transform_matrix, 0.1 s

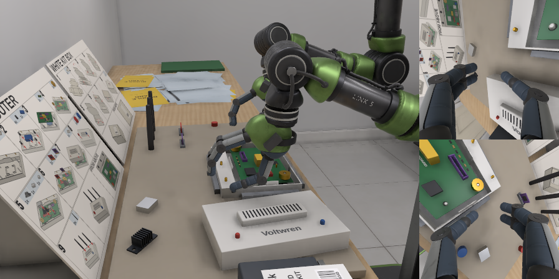R 453 -138 81, 60 12 -79, 74 -45 50, 38, tips 0 -28 146, 12 28 147, -12 27 147. L 544 152 93, 68 -11 -72, -72 8 -69, 41, tips 0 30 146, 12 -29 146, -12 -28 147. Base. Camera 643 804 435, -10 -92 -38, -99 11 -1
right matrix: 0.295 0.743 0.601 0.453 0.886 -0.448 0.118 -0.138 0.357 0.498 -0.790 0.081; gripper: 0.038; thumb: 0.000 -0.028 0.146; index: 0.012 0.028 0.147; middle: -0.012 0.027 0.147
left matrix: -0.129 -0.719 0.683 0.544 -0.991 0.077 -0.106 0.152 0.024 -0.691 -0.722 0.093; gripper: 0.041; thumb: 0.000 0.030 0.146; index: 0.012 -0.029 0.146; middle: -0.012 -0.028 0.147
base: 0.000 0.000 0.000

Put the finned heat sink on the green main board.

right matrix: -0.075 0.754 0.652 0.446 0.993 0.000 0.114 -0.150 0.086 0.656 -0.749 0.081; thumb: 0.000 -0.029 0.146
left matrix: -0.429 -0.641 0.637 0.576 -0.863 0.499 -0.079 0.168 -0.267 -0.583 -0.767 0.093; index: 0.012 -0.029 0.147; middle: -0.012 -0.029 0.147
